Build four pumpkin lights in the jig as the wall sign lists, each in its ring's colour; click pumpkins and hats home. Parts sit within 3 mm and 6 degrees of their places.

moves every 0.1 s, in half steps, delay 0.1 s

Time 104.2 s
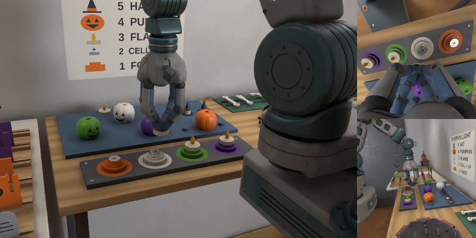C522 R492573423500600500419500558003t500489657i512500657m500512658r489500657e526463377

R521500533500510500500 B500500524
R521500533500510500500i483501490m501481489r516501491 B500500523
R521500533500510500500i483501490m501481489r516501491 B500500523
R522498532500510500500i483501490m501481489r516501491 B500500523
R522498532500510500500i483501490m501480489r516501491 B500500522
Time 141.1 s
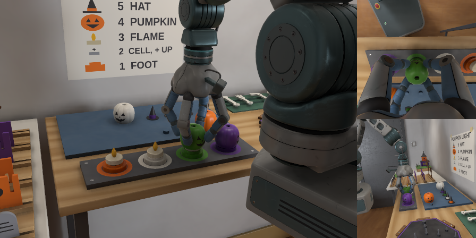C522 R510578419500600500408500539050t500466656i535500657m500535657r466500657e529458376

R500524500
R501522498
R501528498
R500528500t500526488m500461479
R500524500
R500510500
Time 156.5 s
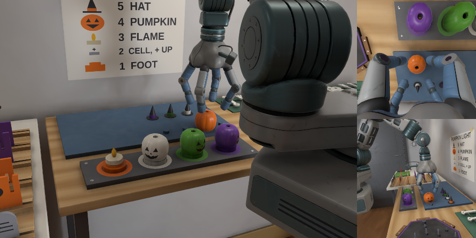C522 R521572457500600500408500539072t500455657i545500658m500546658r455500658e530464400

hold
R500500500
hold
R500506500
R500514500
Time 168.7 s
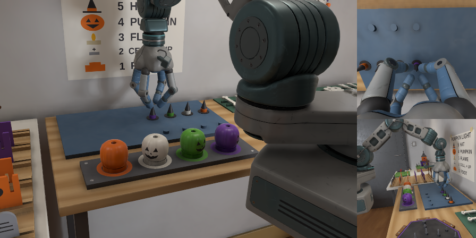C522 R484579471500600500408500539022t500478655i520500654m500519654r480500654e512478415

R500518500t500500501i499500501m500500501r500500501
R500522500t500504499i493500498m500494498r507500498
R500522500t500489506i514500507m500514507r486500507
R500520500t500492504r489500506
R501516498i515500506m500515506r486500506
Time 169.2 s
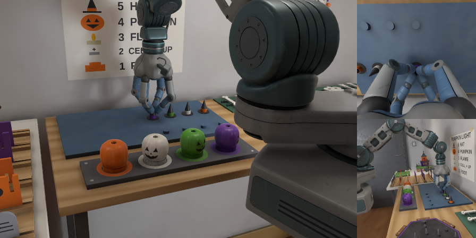C522 R484584471500600500408500539014t500482655i515500653m500515653r485500653e511480417

R500512500i507500503m500507503r493500503
Rm500502501r498500501
hold
hold
Rt500506500i493500500m500494500r506500500
Rt500503499i497500499m500498499r502500499
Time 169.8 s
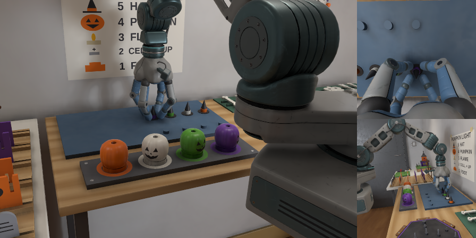C522 R484586471500600500408500539030t500476658i525500658m500525657r475500658e511481418

Rt500506498i491500497m500492497r508500497
Rt500505500i494500500m500495500r505500500
Rt500503501i496500501m500497501r504500501
Rt500503501i497500501m500498501r502500501
Rt500501499i498500499m500500499
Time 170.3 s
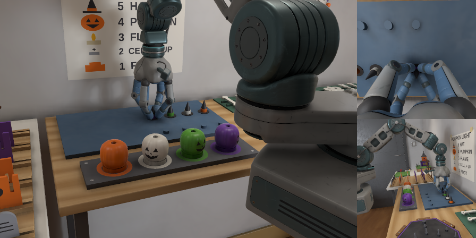C522 R484586471500600500408500539016t500483658i517500658m500518657r482500658e511481418

Rt500505497i491500495m500492496r508500496
Rt500509495i485500492m500486493r514500492
Rt500511494i483500490m500484491r517500490
Rt500510495i484500491m500486492r516500491
Rt500505497i491500495m500493496r509500495
R500498500t500502499i495500498m500497499r505500498
R500486500
R500470500
R502442501
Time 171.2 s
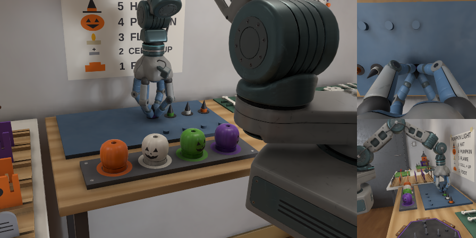C522 R484584471500600500408500539013t500484656i516500657m500516656r484500657e511480417

R503420499
R507412493e516464468
R517418485e520466463
R539440466
R561466447
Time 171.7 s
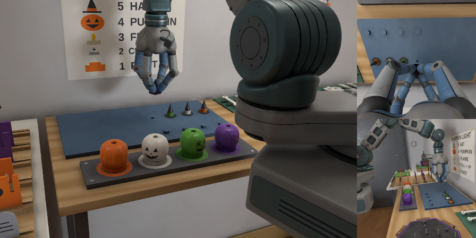C522 R486565469500600500408499539013t500484656i516500657m500516656r483500657e514472410

R576486433
R582496427
R585500426
R585500426
R585500426
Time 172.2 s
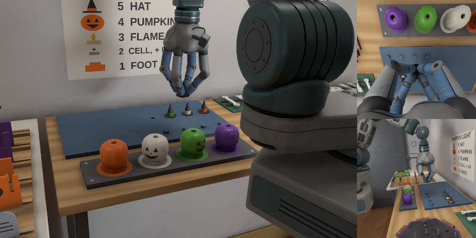C522 R506562451499600500408499539013t500484656i516500657m500516656r483500657e525461393

R585500426
R582500430
R575500434
R559500448
R540500464
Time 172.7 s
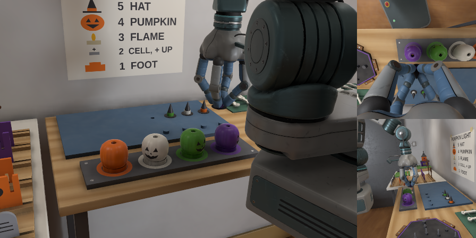C522 R525562433499600501408499539013t500484656i516500657m500516656r483500657e534454375

R523500484
hold
R502504501
R499506502
R500506500
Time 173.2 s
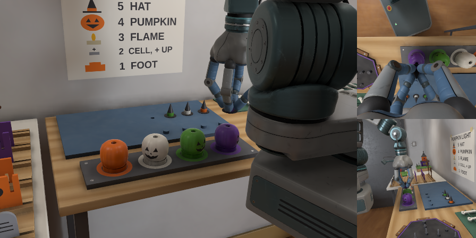C522 R531562428500600500408500539013t500484656i516500657m500516656r483500657e536453371

hold
R500500500t500502500i494500497m500495498r507500497
hold
hold
Rt500502499r505500497
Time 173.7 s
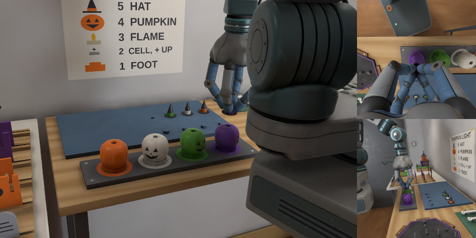C522 R531563428500600500408500539012t500484657i515500656m500515656r485500656e536453372

Rm500497498
hold
hold
R500510500e504506501
R500518500
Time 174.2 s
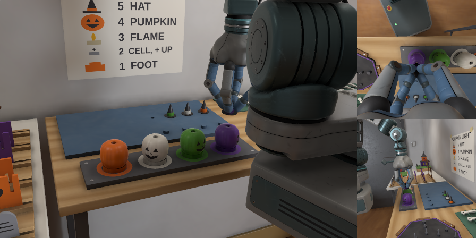C522 R531563428500600500408500539012t500485657i515500656m500515656r485500656e536453372

R498526499
R499528502
R499526502
R500520500
R500520500
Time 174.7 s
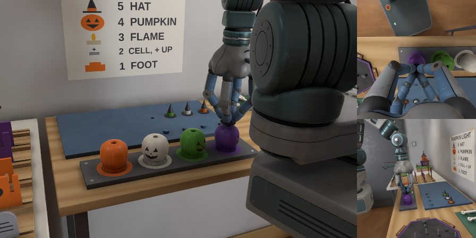C522 R530570428500600500408500539012t500485657i515500656m500515656r485500656e536455376

R500522500
R500522500
R500526500
Rt500502499r504500499
R500522500
R500508500
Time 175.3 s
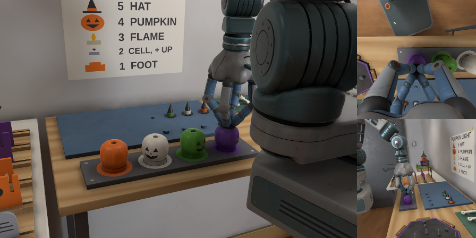C522 R530572428500600500408500539011t500485656i515500656m500515655r485500655e536456378

R500494500
R500492500
R500492500t500503499m500496499
R500494500
Rr505500497
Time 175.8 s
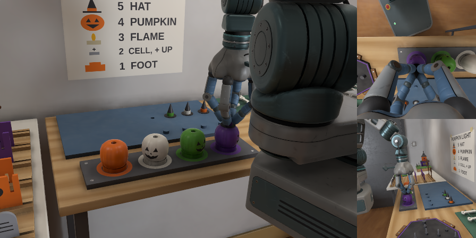C522 R530571428500600500408500539012t500485656i515500656m500515655r484500656e536456376

hold
hold
Rm500496498
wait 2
R500504500
R500508500
hold
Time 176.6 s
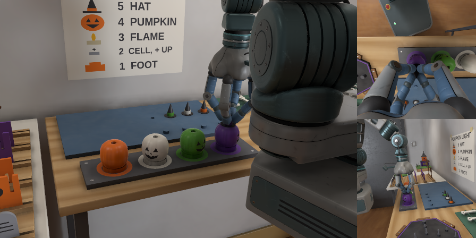C522 R530570428500600500408500539011t500485656i515500656m500515656r485500656e536455377

R500502500
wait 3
Rt500501500i497500499m500498499r502500499
Rt500499500i501500500m500499500r501500500
Rt500498500i502500500m500502500r498500500
Rt500496500i504500500m500505500r496500500
Rt500493500i507500500m500507500r493500500
Rt500493501i507500501m500508501r492500501
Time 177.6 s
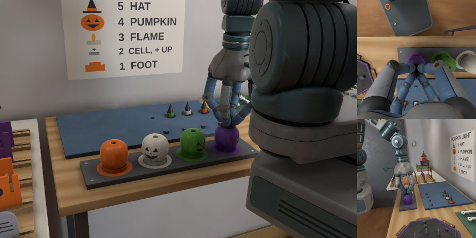C522 R530571428500600500408500539015t500483656i517500656m500517656r483500656e536456377

Rm500505501r495500501
Ri503500501m500503501r497500501
R500494500
R500480500m500501501
R498462503i501500500
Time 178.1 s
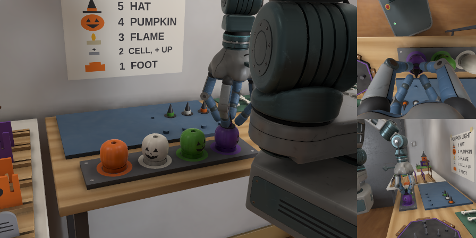C522 R530571428500600500408500539028t500476657i523500657m500524657r476500657e536455377

R493444510
R481446528
R463466552
R448486571
R439496582
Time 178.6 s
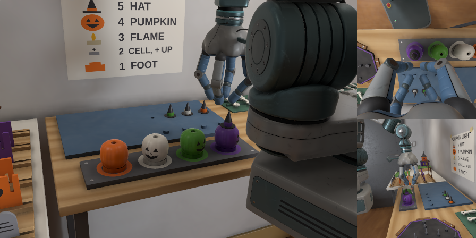C522 R525559436500600500408500539029t500476657i524500657m500525658r476500657e535454375

R437500585
R436500587
R436504590
R437508588e467538576
R438524584e466546573
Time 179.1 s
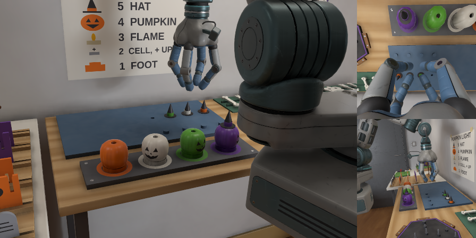C522 R509560459501600499408501539029t500476657i524500657m500525658r476500657e527460396

R441548579
R452564566
R466564547
R481546526
R493528510
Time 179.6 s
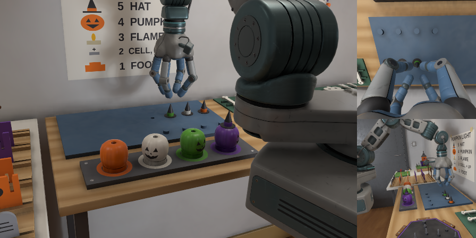C522 R497571475501600499408501539029t500476657i524500657m500525658r476500657e519473415

R501512503
R501504498
hold
hold
hold
R500506500
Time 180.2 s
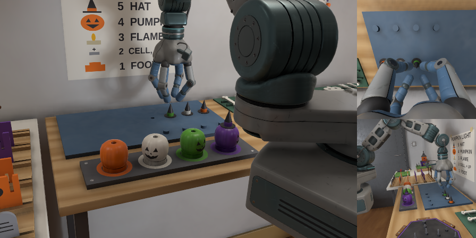C522 R496575477500600500408500539029t500476657i524500657m500525658r476500657e518475417

R500516500
R500528500
R500538500
R500542500
R500538500
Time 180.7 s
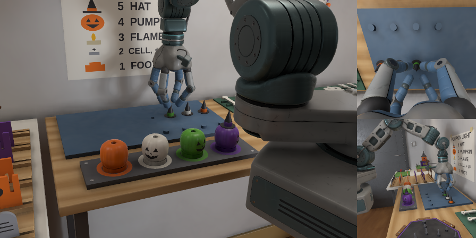C522 R496580477500600500408500539029t500476657i524500657m500525658r476500657e517477419

R500526500
R500516500
hold
hold
hold
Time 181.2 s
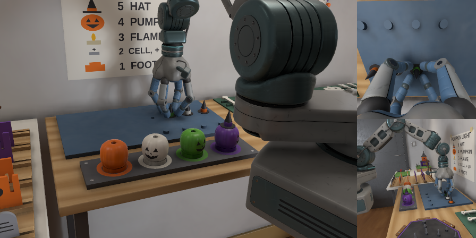C522 R496586477500600500408500539029t500476657i524500657m500525658r476500657e517480421

Rt500510500i489500500m500489500r511500500
Rt500502499i496500498m500495498r504500499
Rt500503500i496500500m500496500r503500500
Rt500505500i495500500m500495500r504500500
Rt500503501i497500501m500497501r503500501
Rt500505500i496500500m500496500
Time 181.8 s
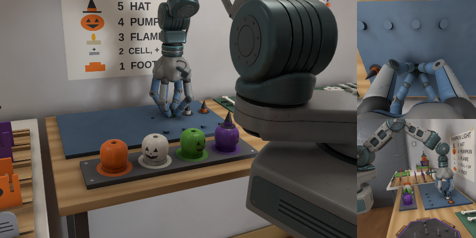C522 R496586477500600500408500539020t500480657i519500657m500519657r481500657e517480421

Rt500503498i496500498m500496497r503500498
Rt500507496i489500494m500489494r510500494
Rt500511493i483500490m500482490r517500490
Rt500511494i483500490m500482490r517500490
Rr516500491
hold
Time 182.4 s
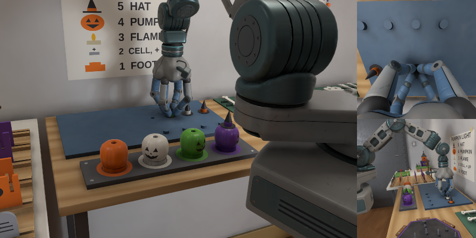C522 R496586477500600500408500539012t500485656i515500657m500516657r484500656e517480421

R500492500
R500478500
R501456498
R501430498
R505414484e513462458
R511412462e517456442
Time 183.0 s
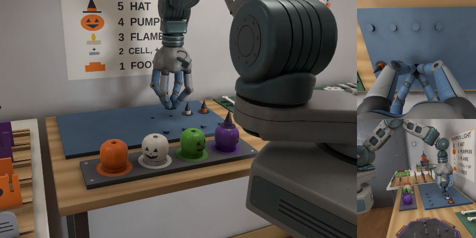C522 R497580476500600500408500539012t500485656i515500656m500516657r484500656e518475418

R516428432e521452421
R525454408
R529476394
R529492390
R529500390
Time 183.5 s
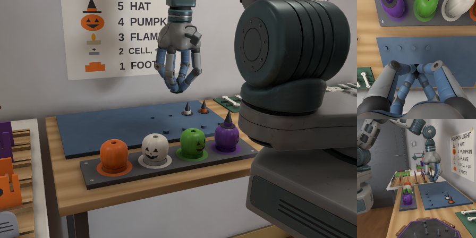C522 R501562458499600501408499539012t500485656i515500656m500516657r484500656e523463397

R529502390
R528500392
R526500395
R522500412
R518500433
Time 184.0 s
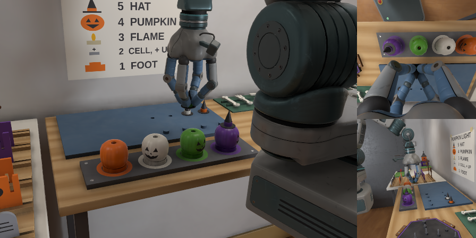C522 R508562429499600501408499539012t500485656i515500656m500516657r484500656e530456374

R512500460
hold
R502502497
R500506500
R500506500
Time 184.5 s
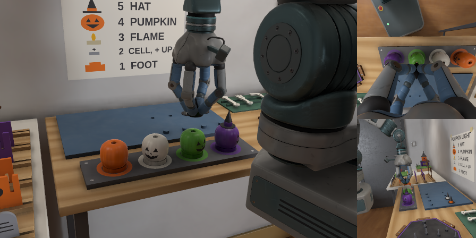C522 R510562419500600500408500539012t500485656i515500656m500516657r484500656e533454366

hold
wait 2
Rt500508496i486500492m500485492r514500493
Rt500504498i492500496m500491495r508500496
Rt500502499i494500497m500493497r505500498
hold
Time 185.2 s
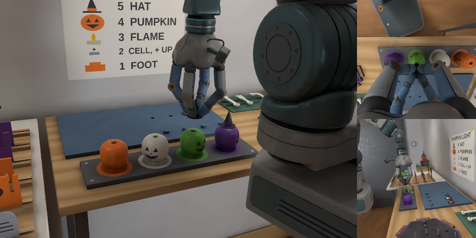C522 R510563419500600500408500539013t500484657i516500657m500516657r484500656e533454367

hold
R500510500t500504499
R497520501
R499528502i494500497
R500530500
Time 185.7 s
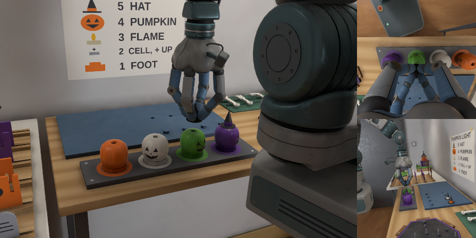C522 R510566419500600500408500539014t500483657i516500657m500516657r483500657e532454368

R501528498
R500522500
R500520500
R500522500
R500522500
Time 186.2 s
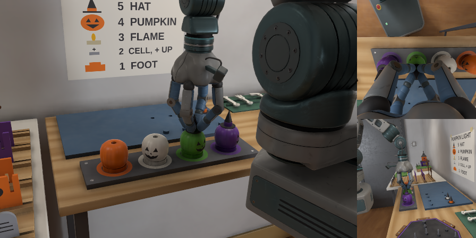C522 R510572419500600500408500539014t500483657i516500657m500516657r483500657e530456372

R500526500t500505498i492500497m500491496r508500497
R500526500t500506497i491500496m500490495r509500496
R500524500t500507497i490500495m500489495r510500495
R500510500i488500494m500488494r511500494
R500496500t500508496i487500494m500487494r512500494
R500492500t500509496m500486493r513500494
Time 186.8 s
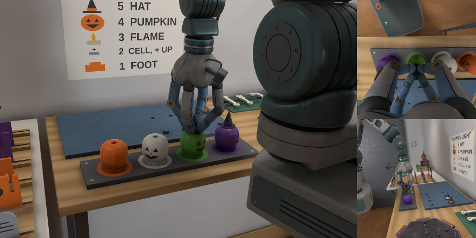C522 R510572419500600500408500539013t500484657i516500656m500516657r484500656e530456373

R500492500i486500493m500485492r514500493
hold
R500496500
hold
hold
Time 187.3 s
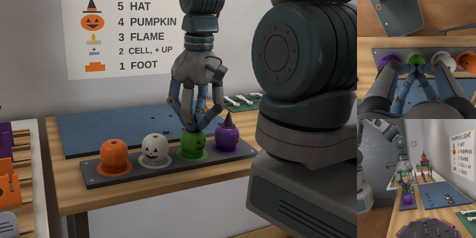C522 R510571419500600500408500539013t500484657i516500656m500516657r484500656e531456372

hold
R500504500
R500508500
hold
hold
hold
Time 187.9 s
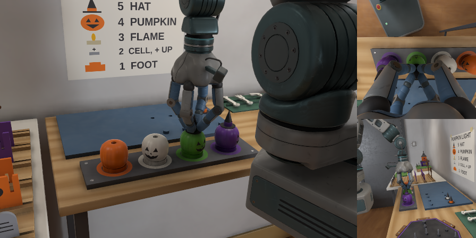C522 R510572419500600500408500539013t500484657i516500656m500516657r484500656e530456372

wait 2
Rt500505498i493500497m500492497r507500497
Rt500501500i499500500m500501500r499500500
Rt500498500i502500500m500502500r498500500
Rt500496500i504500500m500504500r496500500
Rt500493500i507500500m500506500r494500500
Rt500493500i507500500m500506500r494500500
Rt500496500
hold
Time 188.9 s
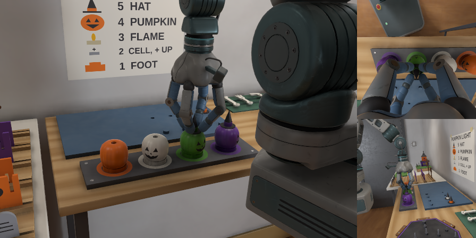C522 R510572419500600500408500539026t500477657i522500657m500522657r478500657e530456372

R500494500
R500480500
R499462502
R501446503
R501446513
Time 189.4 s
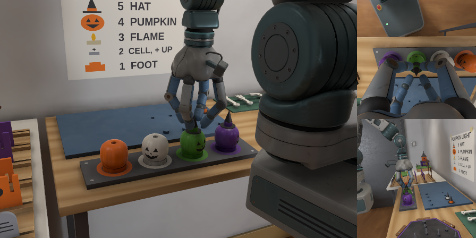C522 R510568419500600500408500539029t500476657i525500657m500524657r476500657e532455370

R499464531
R498484558
R497496584
R497500599e477522576
R497500606e479524579
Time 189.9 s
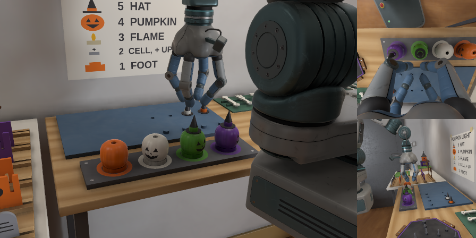C522 R510559431500600500408500539029t500476657i525500657m500524657r476500657e531455374

R497500606e482524582
R497500606e483528584
R497504606
R496508605
R497524603
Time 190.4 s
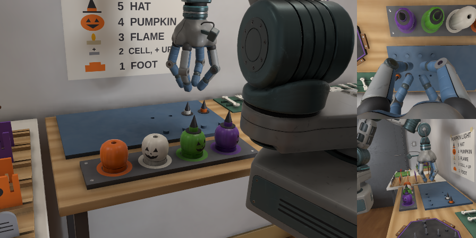C522 R509560458500600499408501539029t500476657i525500657m500524657r476500657e526462397

R497548599
R498562580
R498562554
R498546528
R498526511
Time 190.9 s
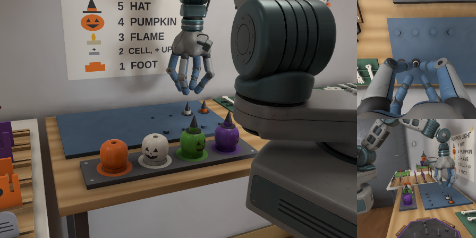C522 R509571481500600499408501539029t500476657i525500657m500524657r476500657e524473419

R499512502
hold
hold
hold
R501506498
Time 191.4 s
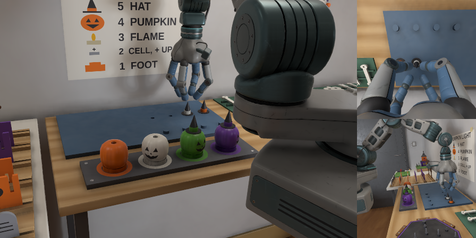C522 R509575482500600500408500539029t500476657i525500657m500524657r476500657e524475421

R500514500
R500528500
R500538500
R500542500
R500538500
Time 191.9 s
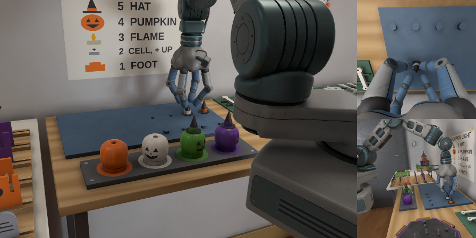C522 R509580482500600500408500539029t500476657i525500657m500524657r476500657e523477423

R500526500
R500516500
hold
hold
hold
